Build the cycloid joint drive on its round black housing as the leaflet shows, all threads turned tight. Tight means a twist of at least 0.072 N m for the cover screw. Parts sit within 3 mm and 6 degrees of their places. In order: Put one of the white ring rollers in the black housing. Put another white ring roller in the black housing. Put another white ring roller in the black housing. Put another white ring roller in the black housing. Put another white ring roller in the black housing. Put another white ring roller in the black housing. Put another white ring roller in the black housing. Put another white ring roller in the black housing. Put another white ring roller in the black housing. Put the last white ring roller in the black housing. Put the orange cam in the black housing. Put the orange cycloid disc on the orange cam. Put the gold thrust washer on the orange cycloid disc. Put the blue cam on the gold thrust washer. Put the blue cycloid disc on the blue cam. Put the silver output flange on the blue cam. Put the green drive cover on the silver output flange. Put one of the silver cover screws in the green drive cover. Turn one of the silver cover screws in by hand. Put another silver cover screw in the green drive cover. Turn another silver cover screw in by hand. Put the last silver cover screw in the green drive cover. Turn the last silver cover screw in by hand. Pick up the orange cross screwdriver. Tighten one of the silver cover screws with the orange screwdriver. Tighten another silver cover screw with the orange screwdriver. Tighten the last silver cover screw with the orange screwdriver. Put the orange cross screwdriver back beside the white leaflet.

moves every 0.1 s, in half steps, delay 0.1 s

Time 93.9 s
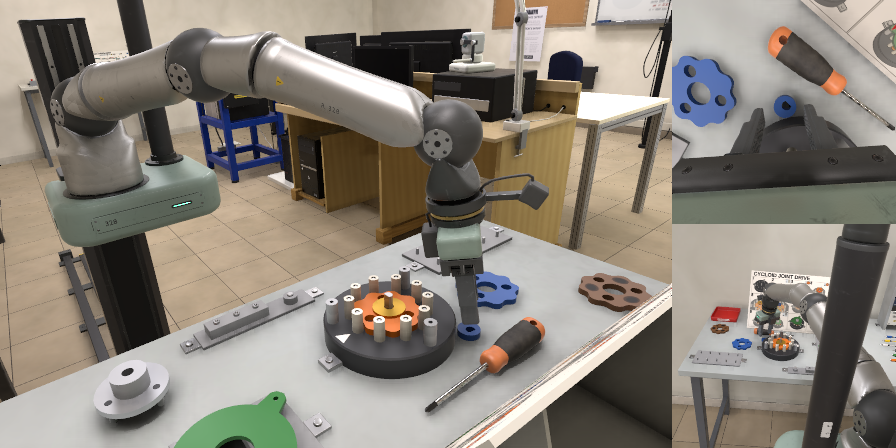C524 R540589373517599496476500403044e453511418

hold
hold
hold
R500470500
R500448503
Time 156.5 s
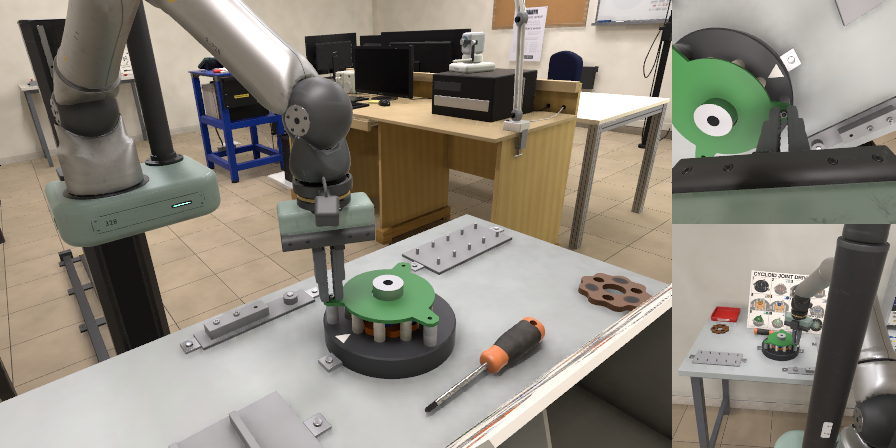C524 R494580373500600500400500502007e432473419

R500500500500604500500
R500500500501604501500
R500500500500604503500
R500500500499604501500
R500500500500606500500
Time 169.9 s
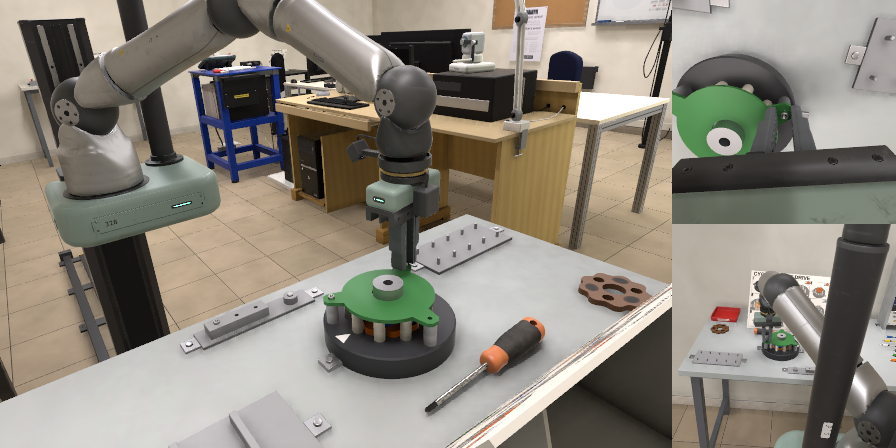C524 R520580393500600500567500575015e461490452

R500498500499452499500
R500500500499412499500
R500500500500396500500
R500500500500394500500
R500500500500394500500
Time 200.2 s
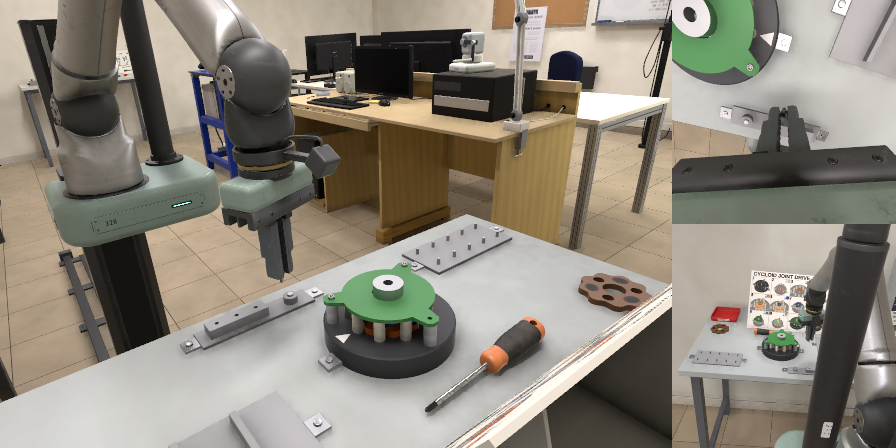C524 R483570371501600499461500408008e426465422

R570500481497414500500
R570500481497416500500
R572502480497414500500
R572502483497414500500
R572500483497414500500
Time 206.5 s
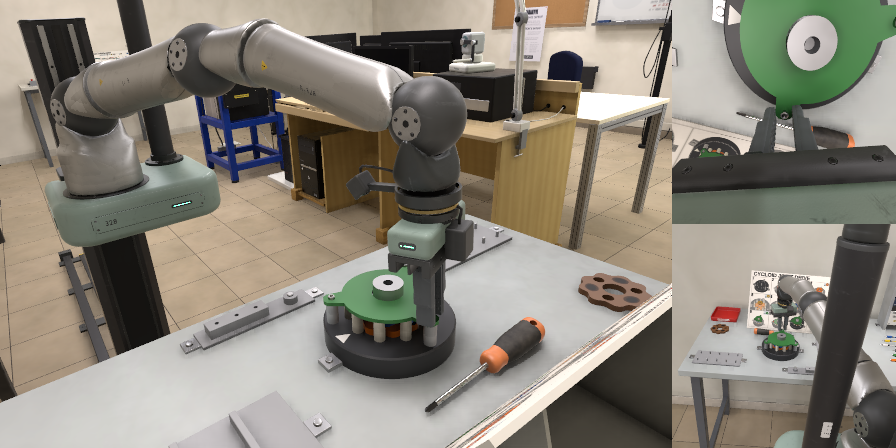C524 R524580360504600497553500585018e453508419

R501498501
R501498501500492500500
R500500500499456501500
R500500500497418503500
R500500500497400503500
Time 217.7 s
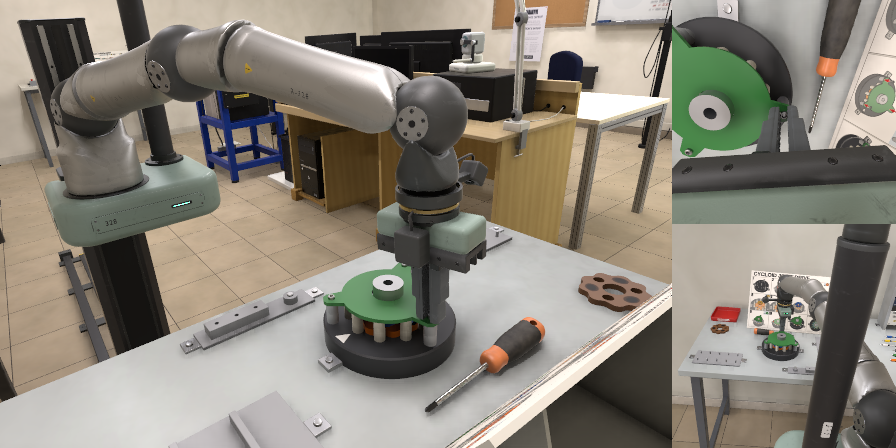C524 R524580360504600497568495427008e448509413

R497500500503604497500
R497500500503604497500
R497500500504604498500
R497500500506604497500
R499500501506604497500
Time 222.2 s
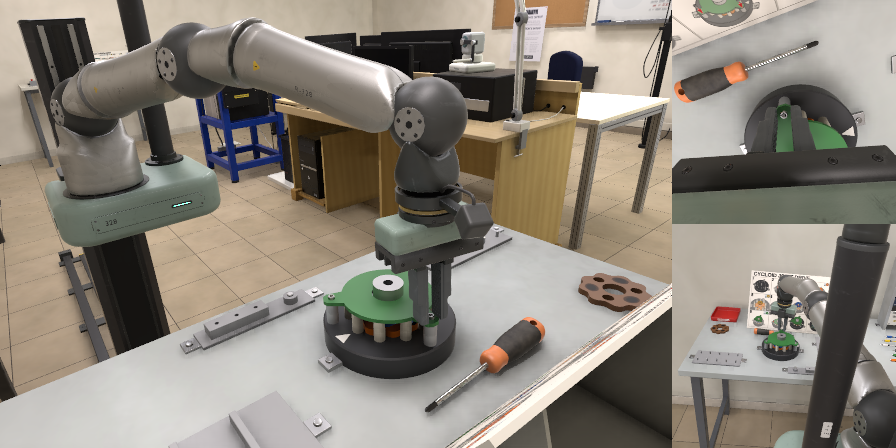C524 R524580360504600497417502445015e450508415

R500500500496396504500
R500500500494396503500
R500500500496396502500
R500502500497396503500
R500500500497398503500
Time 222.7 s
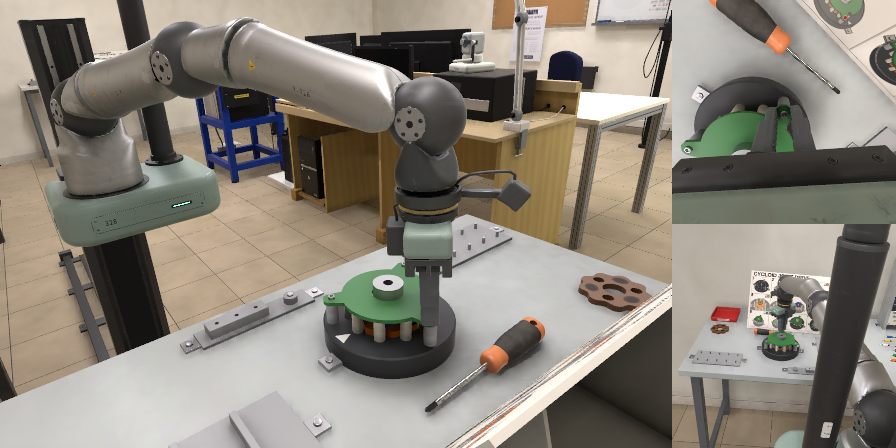C524 R524580360504600497501497400015e449508414

R500500500497398503500
R500500500496396504500
R500500500494394503500
R500500500496396502500
R499500499497396503500
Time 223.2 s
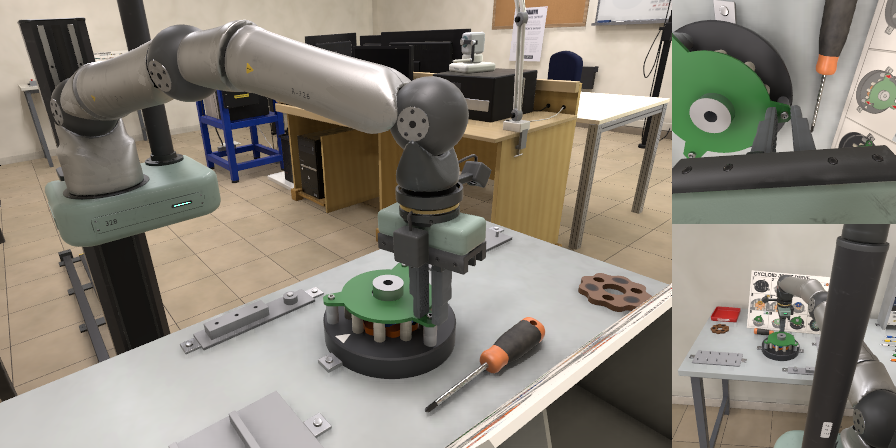C524 R524580360504600497584495446015e448509412

R500500500497404503500
R501500501499440501500
hold
hold
R500500500500500500485
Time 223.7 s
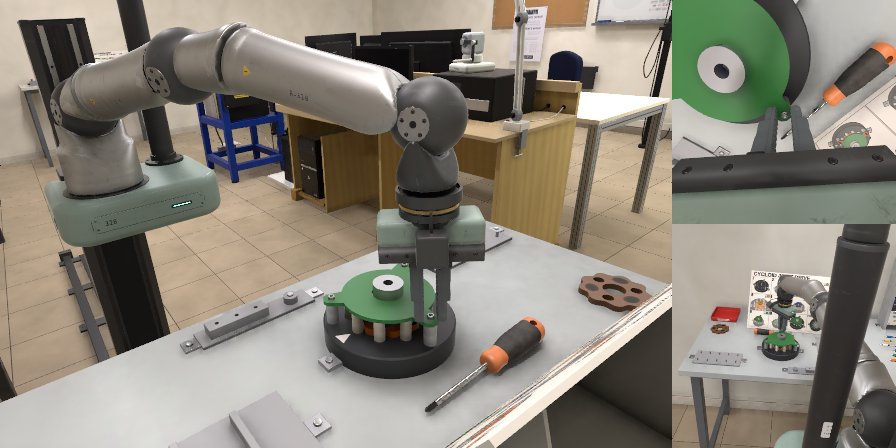C524 R524580360503600498599496490015e447510411

hold
hold
hold
R500502500500508500500
R500502500501544499500
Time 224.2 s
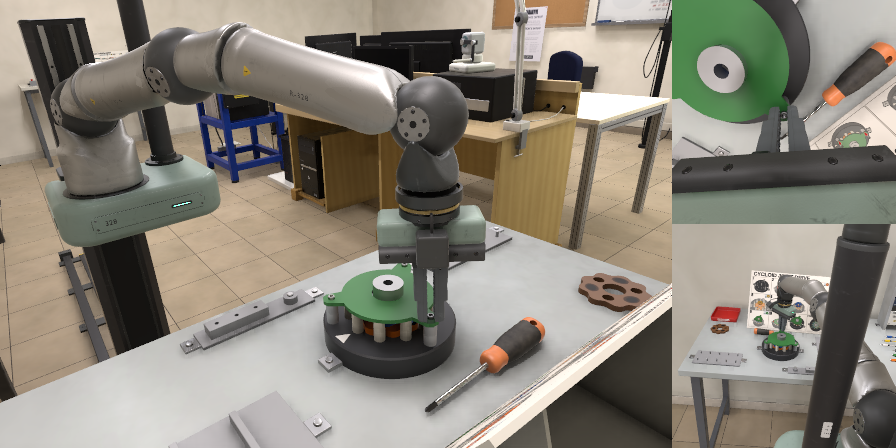C524 R524580360504600498599496488008e447510411

R500502500503582497500
R500502500503602497500e499498499
R499502499504604498500
R499502499504604498500
R499500501504604498500
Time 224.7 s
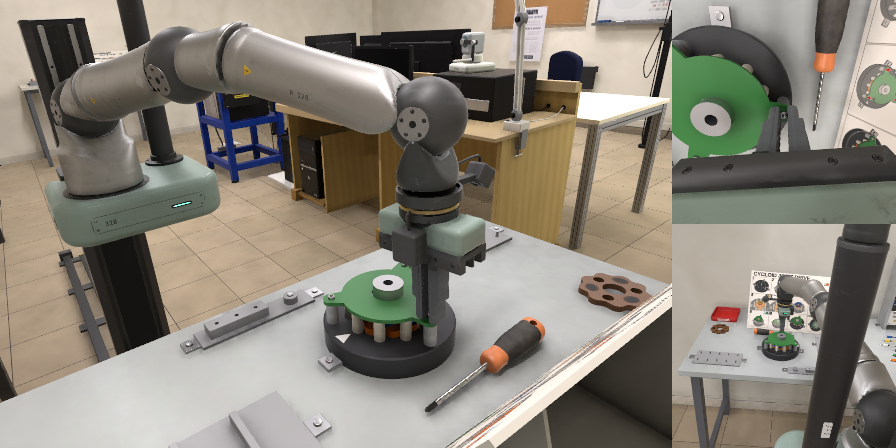C524 R524580360504600498560496420008e448509412

R499500501503604497500
R497500500503604497500
R497500500506604497500
R499500501506604497500
R499500501504604498500
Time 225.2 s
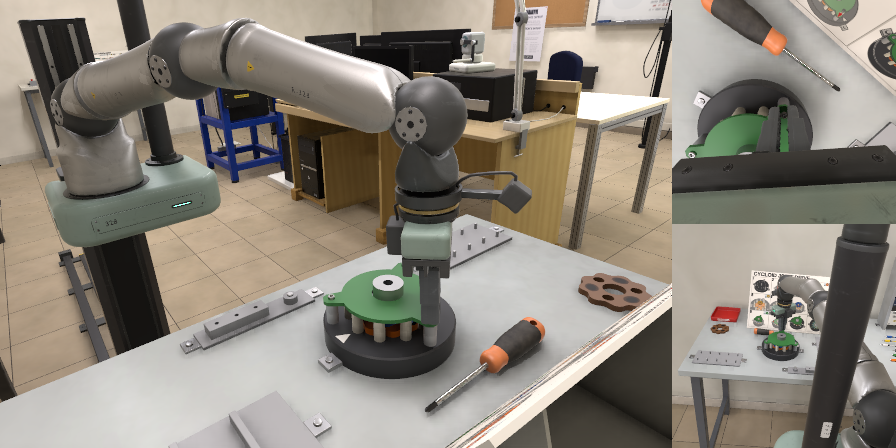C524 R524580360504600497457499410008e449508414

R499500501504604498500
R499500501506604497500
R499500501506604497500
R499500501504604498500
R499500501504604498500
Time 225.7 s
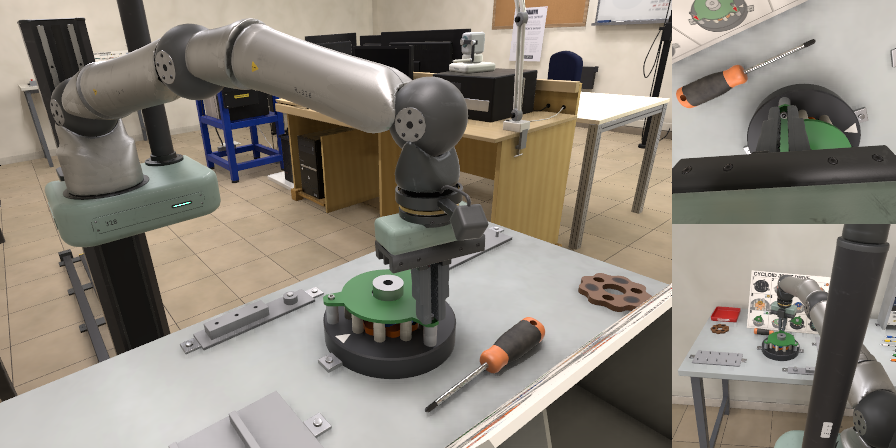C524 R524580360503600497401503487008e450509416

R499500501503604497500
R499500501503604497500
R499500501504604496500
R499500501504604496500
R499500501506604497500
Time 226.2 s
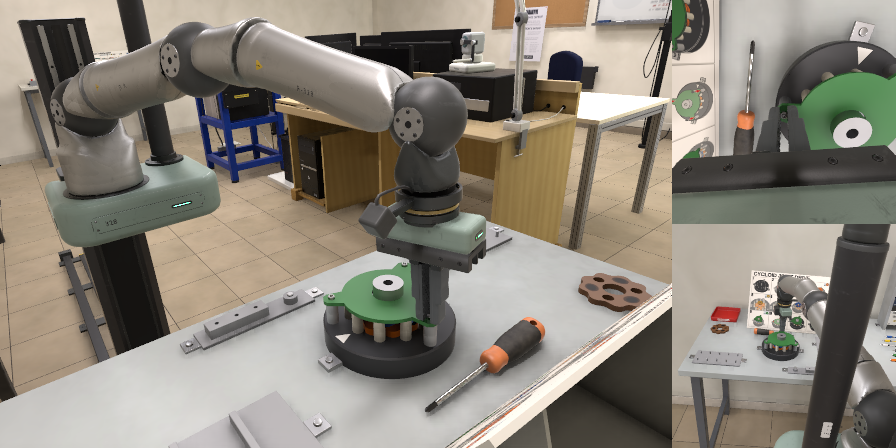C524 R524580360504600497435505576008e452508417

R500500500504604498500
R500500500504604498500
R500500500503604497500
R500500500503604497500
R500500500503598497500
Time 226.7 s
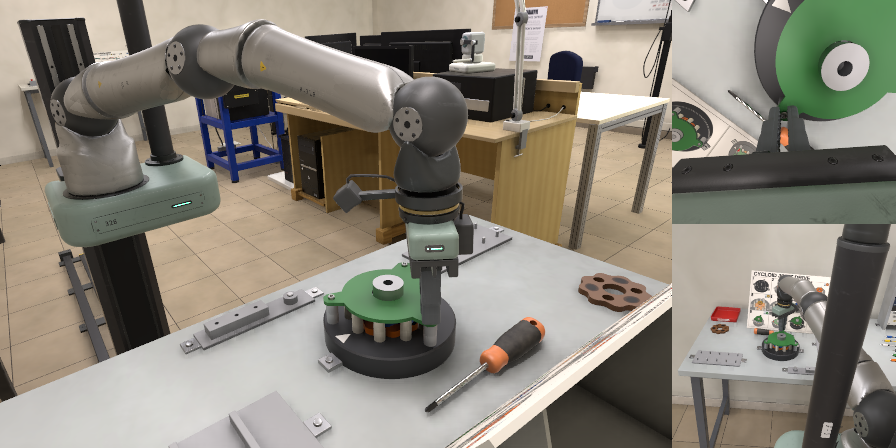C524 R524580360504600497518502598008e453509419

R500500500503562497500
hold
hold
hold
R500500500500500500510
R500500500500500500507
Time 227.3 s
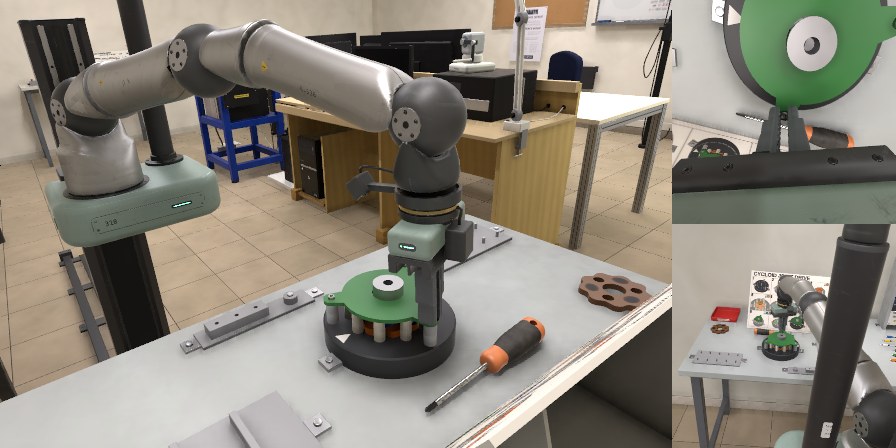C524 R524580360504600497553500585008e453509419

hold
hold
R500500500499476501500
R500500500497434503500
R500500500497406503500
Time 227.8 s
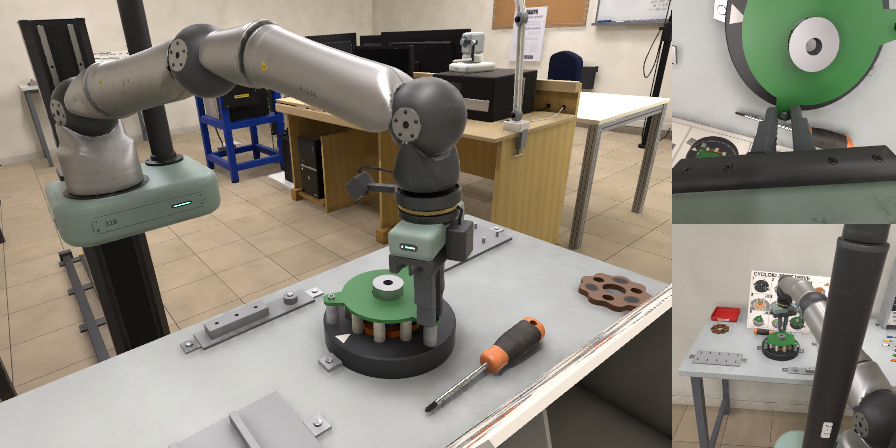C524 R524580360503600497540501592015e453509419

R500500500497398503500
R500500500497396503500
R500500500497396503500
R500500500497396503500
R500500500496396502500
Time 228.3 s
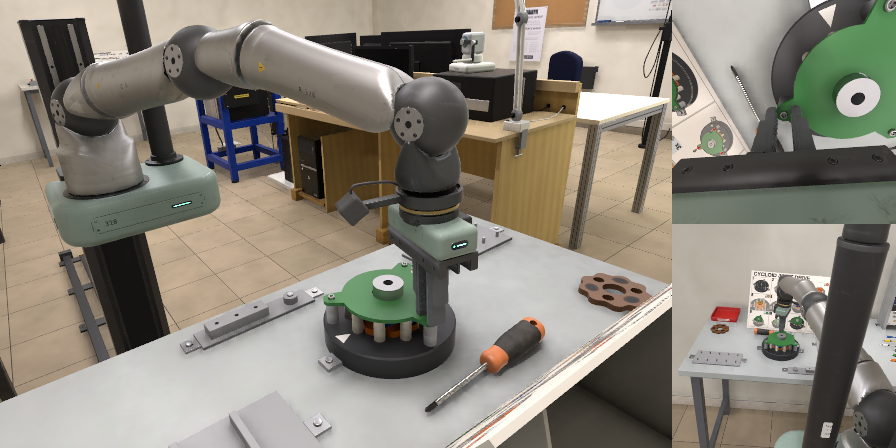C524 R524580360503600497455504589015e452509418

R500500500496396502500
R499500499497396503500
R500500500497396503500
R500500500497396503500
R500500500494396503500
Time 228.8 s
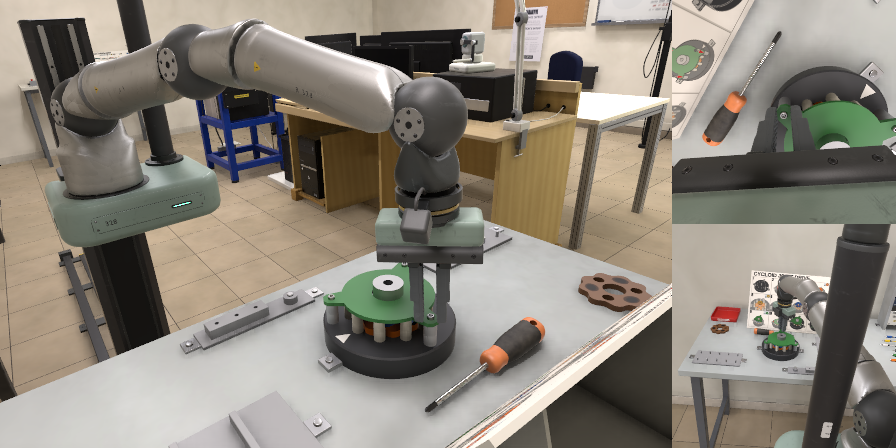C524 R524580360504600498400504501015e450509416

R500502500494396503500
R499500501497396503500
R500500500497396503500
R500500500497396503500
R500500500497396503500
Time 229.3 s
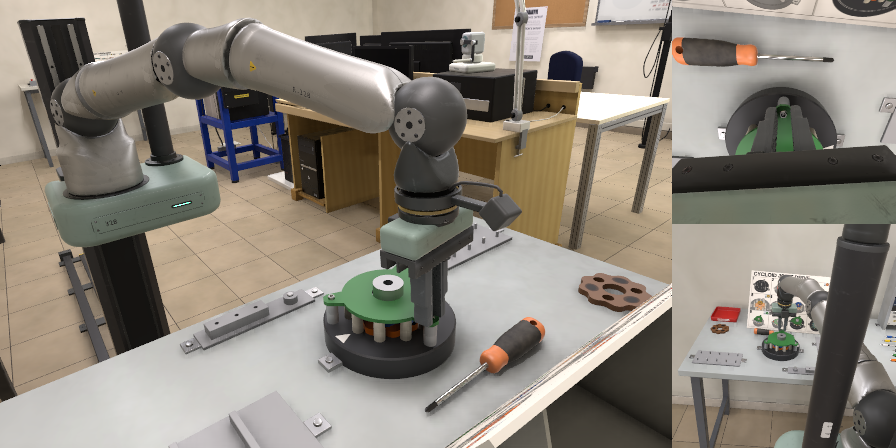C524 R524580360504600497445500417015e449509414

R499500499494396503500
R500500500494396503500
R501500501497396503500
R500502500497396503500
R499500499497396503500
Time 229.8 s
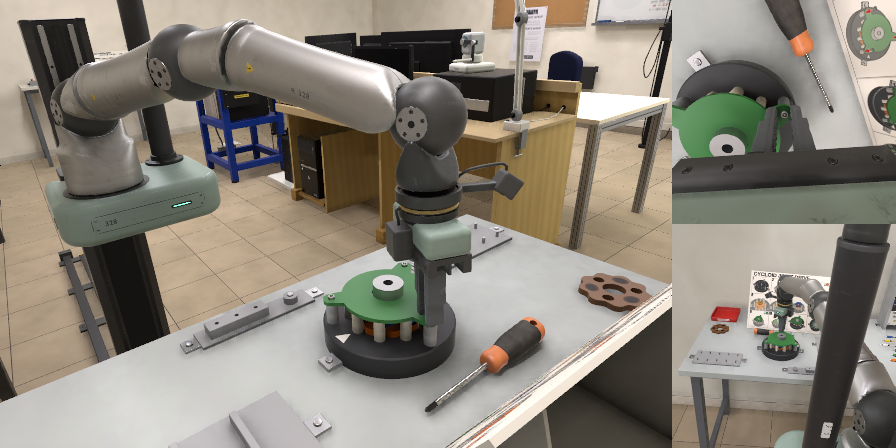C524 R524580360504600498540496408015e448509412

R499500499494396503500
R500502500496396502500
R501500501497396503500
R501500499497420503500
R500502500499462501500
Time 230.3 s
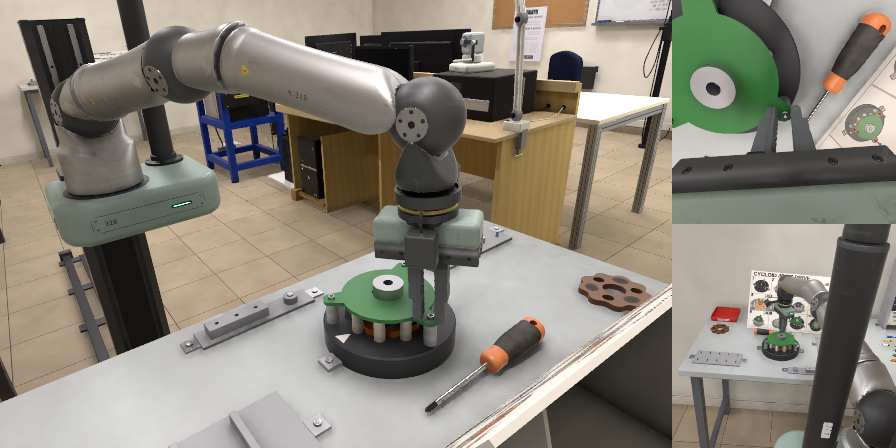C524 R524580360503600498596496473015e447510411

hold
hold
R500500500500500500485
hold
hold
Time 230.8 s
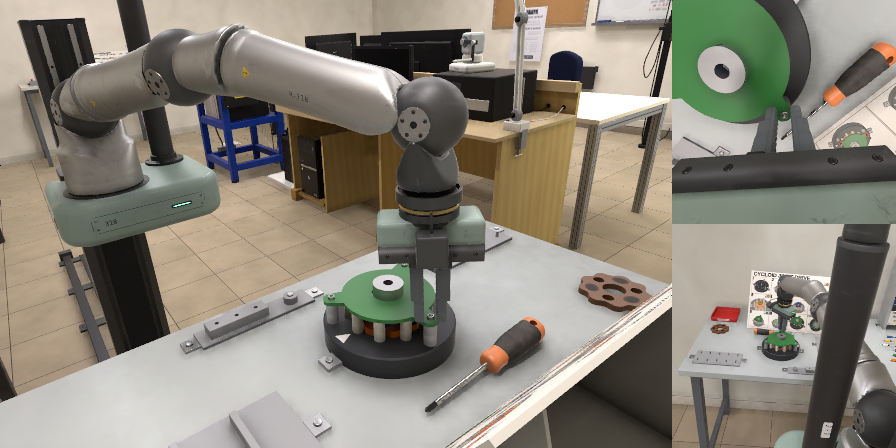C524 R524580360503600498599496490008e447510411

hold
R499500499500524500500
R499502499501566499500
R500502500503596497500
R500502500503604497500
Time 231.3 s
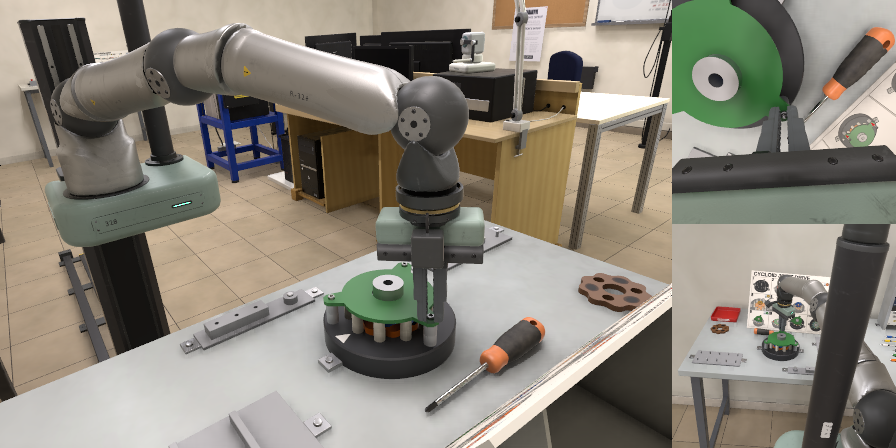C524 R524580360503600497595496468007e447510411

R499502499503606497500
R497502500503604497500
R497502500504604498500
R497502500506604497500
R497502500504604498500
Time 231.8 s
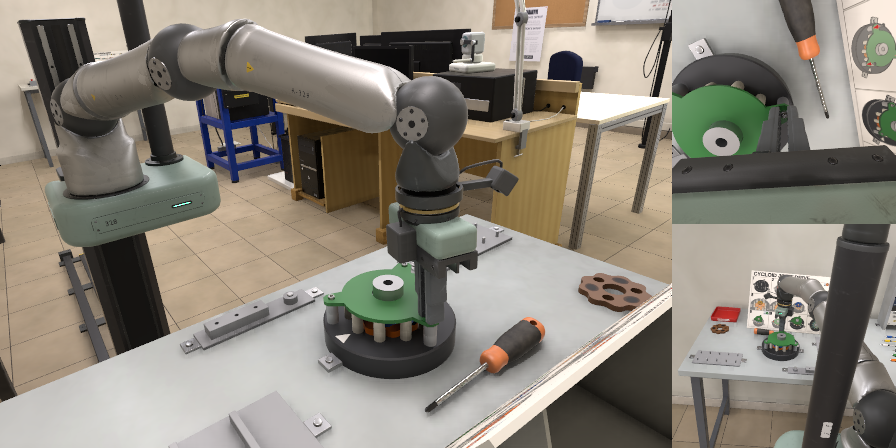C524 R524580360504600497515497401007e449509413

R499502501504604498500
R499502501504604498500
R499502501504604498500
R499502501504604498500
R499502501503604497500
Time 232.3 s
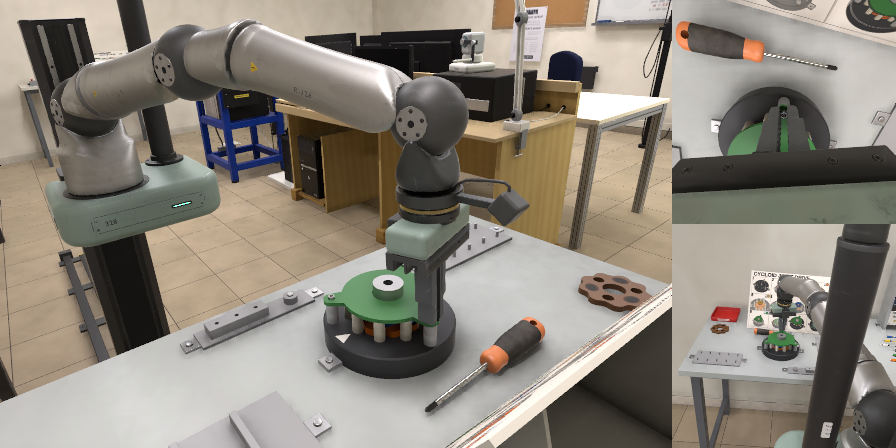C524 R524580360503600497432500426007e450509415

R499502501504604496500
R499502501506604497500
R499502501506604497500
R499502501503604497500
R499502501503604497500
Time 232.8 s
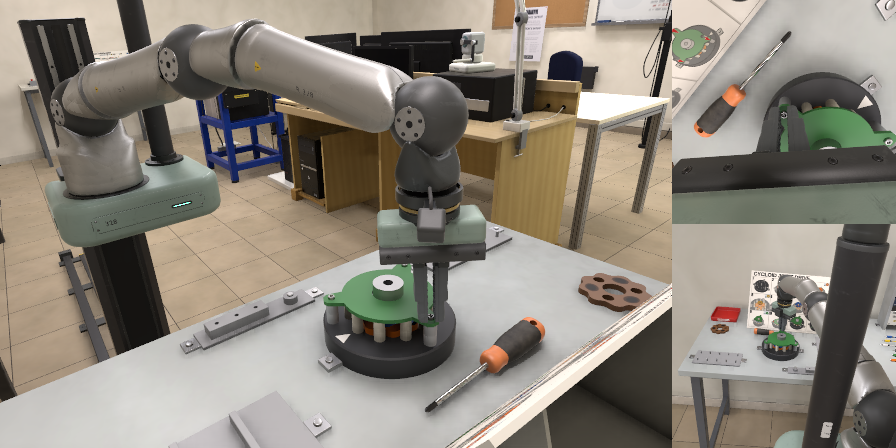C524 R524580360504600497404504526007e451508417

R499500501506604497500
R499500501506604497500
R499500501504606498500
R500500500503604497500
R500500500503604497500
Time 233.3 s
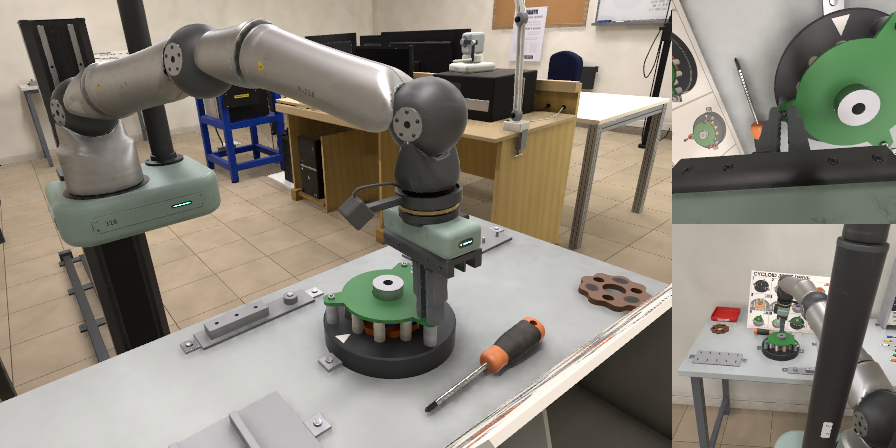C524 R524580360504600497460504592007e452509418

R500500500504604498500
R500500500504604498500
R500500500503580497500
R500500500501540499500
hold
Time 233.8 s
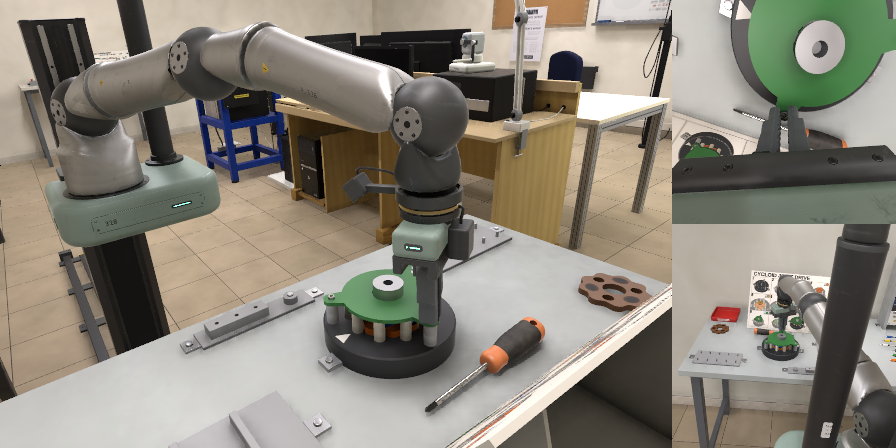C524 R524580360504600498551500586008e453510419

hold
R500500500499500499513
hold
hold
hold
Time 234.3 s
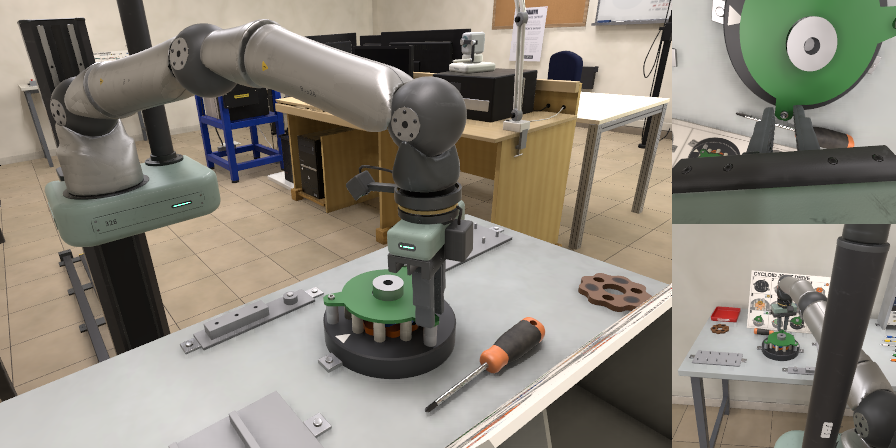C524 R524580360504600497553500585021e453509420

R500494500
R501472501
R504450501499494501500
R508458500496464502500
R511482500492432503522
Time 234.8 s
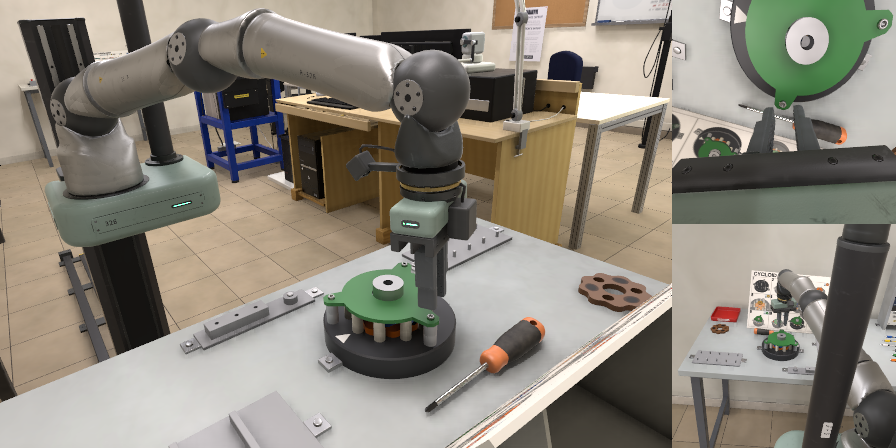C524 R525573361504600496548501588021e453507420

R514496502489418500500
R519498507489416500500
R518500504487414502500
R518502501487414505500
R517498502486416506500
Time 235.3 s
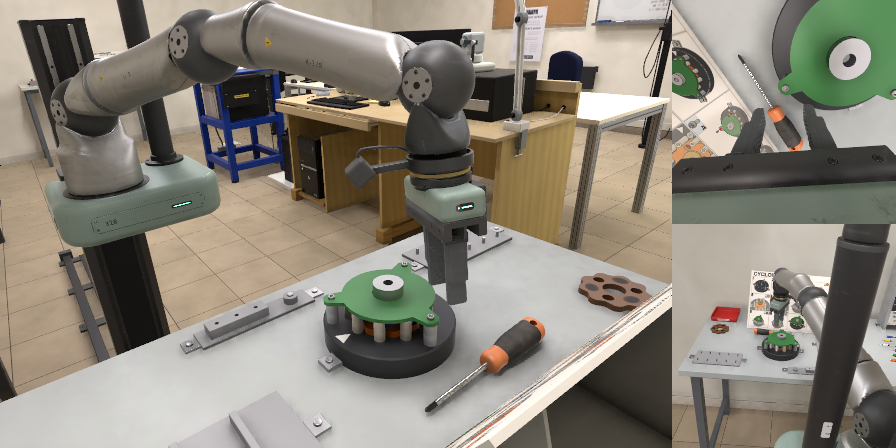C524 R529572361507599490472512595043e453504422

R518500504485416507500
R518500504485414507500
R518500504485414507500
R518500504483416509500
R518500504482416510500
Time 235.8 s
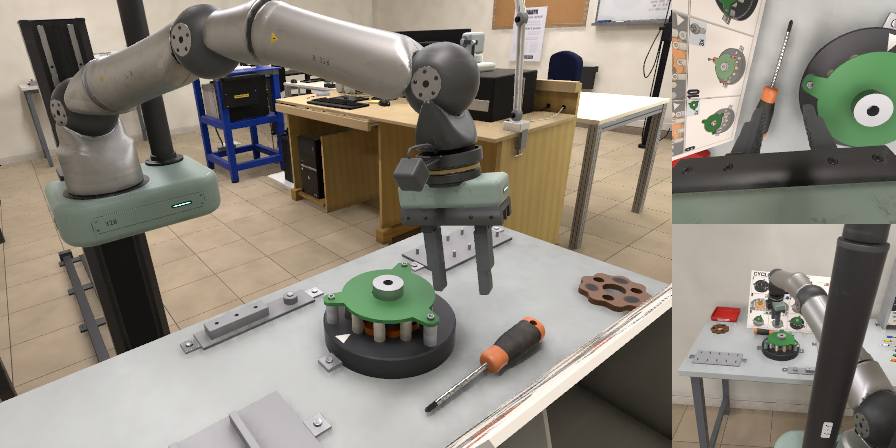C524 R535572362512598482408518535043e454502424

R518500504482418513500
R517500502481418515500
R518500504481416515500
R518500504481418515500
R517500502479420516500
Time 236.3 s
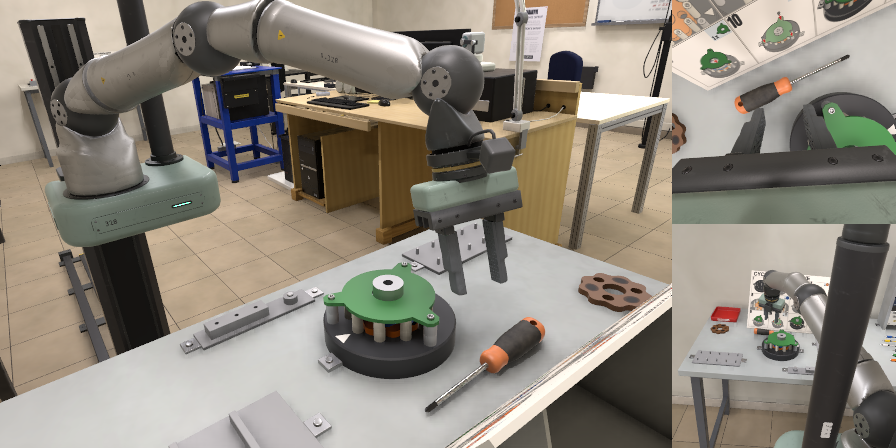C524 R539572363516596476407506464043e454502425

R518500504478418517500
R518500504478418520500
R517500502476420522500
R518502504476420522500
R518500504476420522500
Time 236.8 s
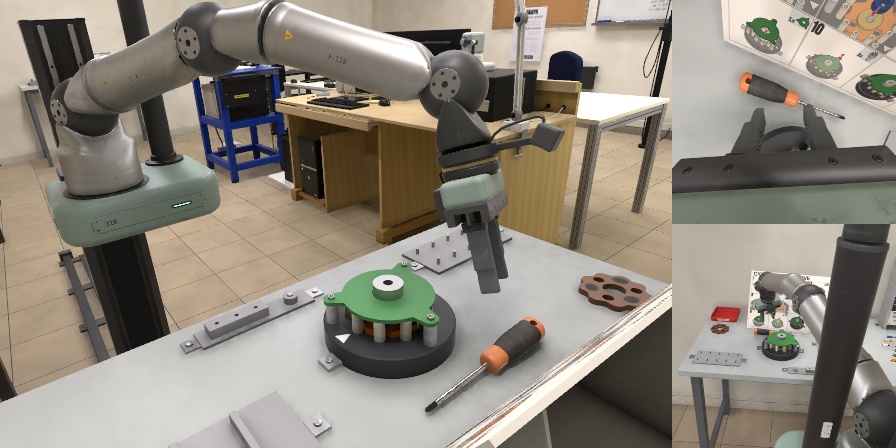C524 R544572364519593469460479411043e455502425

R518500504475422523500
R517500502474422525500
R516502504472422526500
R513512501475428523500
R511544503485454513500
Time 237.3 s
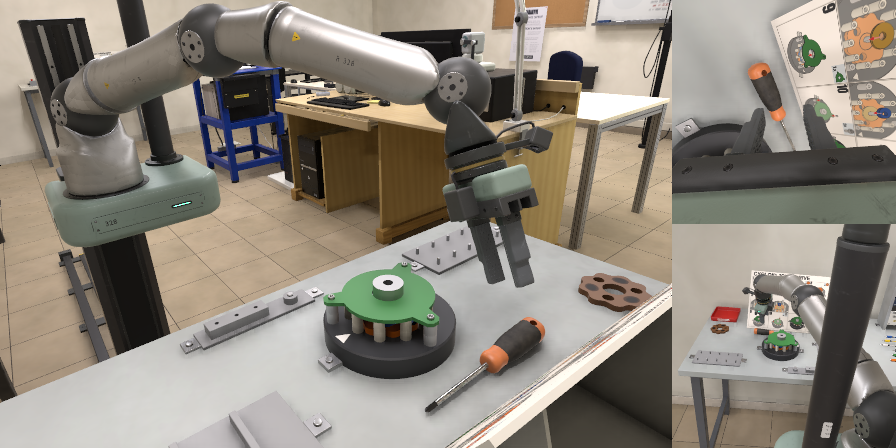C524 R549573365524590463536456418043e456502426

R506578500493484504500
R504574501499498501500
R503548500
R499522499
R499508499
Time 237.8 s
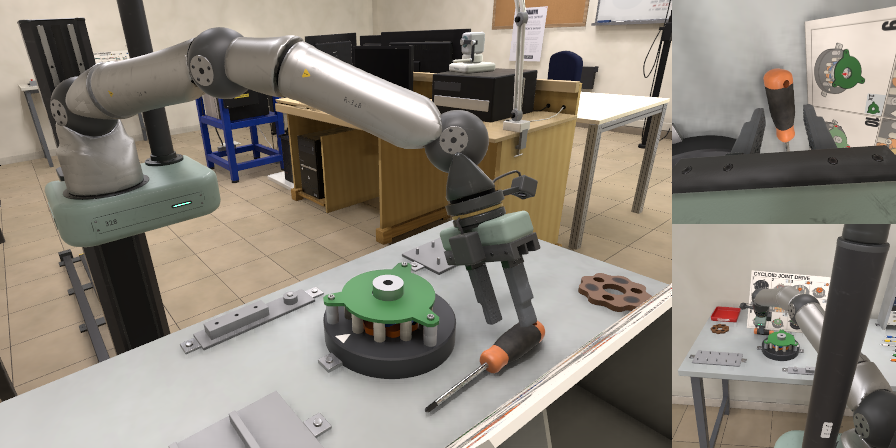C524 R550588365525589462549455425043e458511426

hold
hold
R497512492504492504500
R495524485509486505500
R497530483507490504500
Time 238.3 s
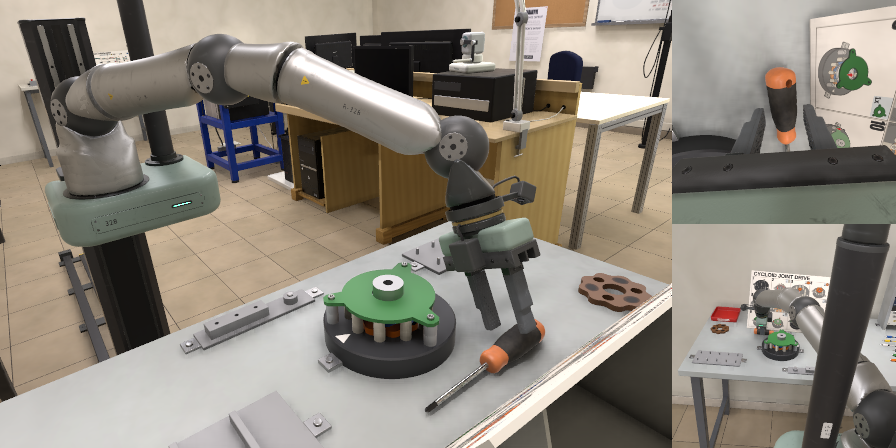C524 R549590364524590465553457426043e457512425

R504526490
R504516496
R501506499500500500460
R501504499500500500460
R501504499499500499460
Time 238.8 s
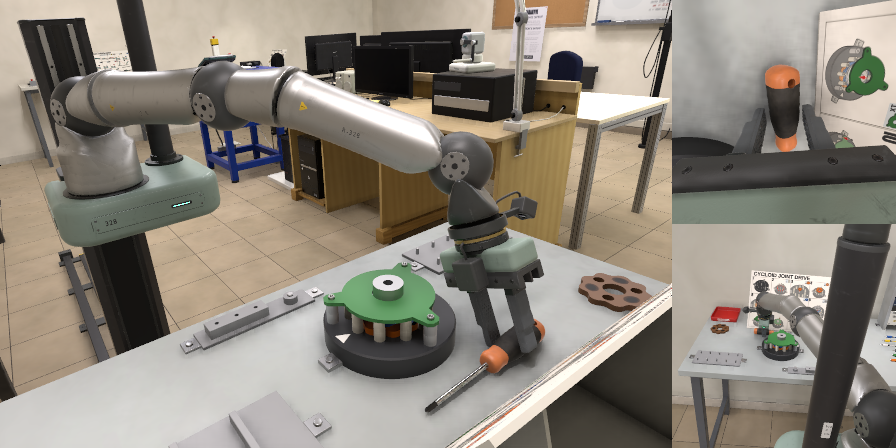C524 R550594362524592468555460427032e457522422

hold
R500500500
R493480507
R486452517
R477416530e475386503
